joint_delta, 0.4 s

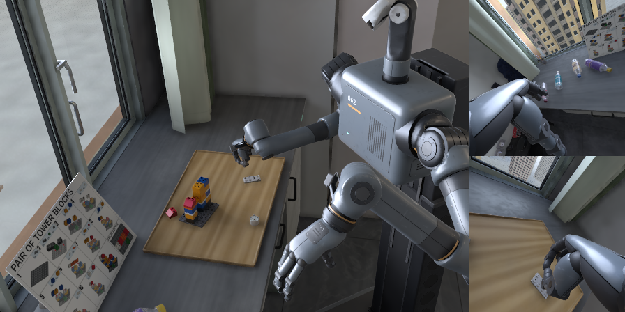R joints -32 22 3 123 -14 -91 91, 292 -485 104, 1 0 -100, -1 -100 0, 0, tips 17 39 107, 24 50 109, 6 44 70, -13 41 63. L joints 17 62 7 131 58 -97 36, 511 326 424, 0 0 -100, -100 0 0, 96, tips 17 13 122, 29 -106 123, 6 -107 125, -18 -107 121. Torso joints 735. Base. Camera 899 954 1240, -31 -76 -58, -91 42 -7

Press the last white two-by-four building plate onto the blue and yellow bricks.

R515460507466472466561517t501484500i502521500m500500505r500500503 B500500500
